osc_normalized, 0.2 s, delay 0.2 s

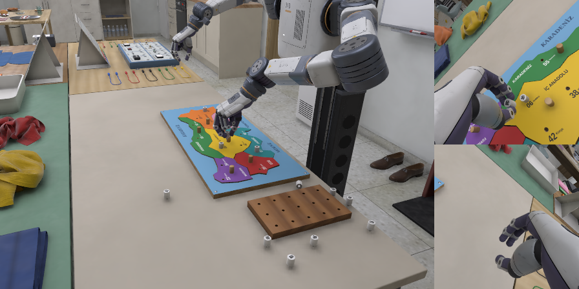R 399 -479 169, 0 0 -100, 100 0 0, 23, tips 15 28 124, 24 66 125, 6 66 125, -10 40 66, -21 40 59. L 432 153 76, -1 -2 -100, -98 20 0, 8, tips 15 -36 123, 23 -60 125, 6 -58 124, -10 -42 57, -22 -42 51. Base. Camera 823 1079 549, -32 -83 -46, -94 35 1

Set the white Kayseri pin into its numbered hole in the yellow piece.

[0.000, 0.000, 0.000, 0.000, 0.000, 0.000, 0.52, 0.000, 0.000, 0.000, 0.000, 0.000, 0.000, 0.000, 0.000, 0.000, 0.000, 0.000, 0.000, 0.000, 0.000, 0.000, -0.062, -0.210, -0.059, -0.007, 0.001, 0.001, 1.00, 0.000, 0.000, 0.000, 0.000, 0.000, 0.000, 0.000, 0.000, 0.000, 0.000, 0.000, 0.000, 0.000, 0.000, 0.000, 0.000, 0.000, 0.000]
